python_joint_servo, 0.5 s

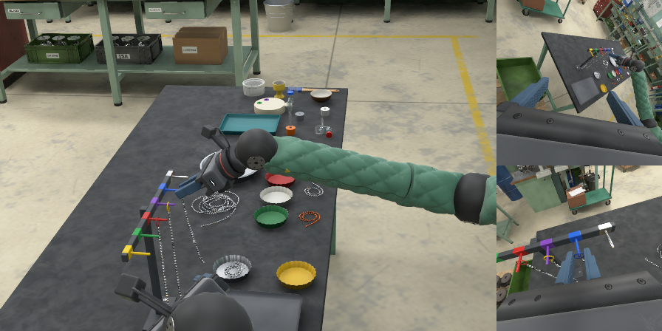R joints 61 24 -53 86 -137 55 19, 1024 -9 293, 71 44 -55, 52 -85 0, 19. L joints 12 54 26 144 -108 88 47, 554 400 471, 78 -32 -54, -10 -91 39, 110. Torso joints 740. Camera 0 780 1050, 63 -61 -48, -72 -69 -5
right.servo_j([1.062, 0.417, -0.921, 1.503, -2.393, 0.960, 0.338])
right.gripper.move(0.019)
left.servo_j([0.203, 0.944, 0.451, 2.514, -1.878, 1.529, 0.813])
left.gripper.move(0.110)
torso.move(0.740)

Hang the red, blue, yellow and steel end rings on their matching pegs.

right.servo_j([1.078, 0.383, -0.927, 1.442, -2.389, 0.942, 0.317])
right.gripper.move(0.034)
left.servo_j([0.204, 0.945, 0.451, 2.516, -1.878, 1.529, 0.815])
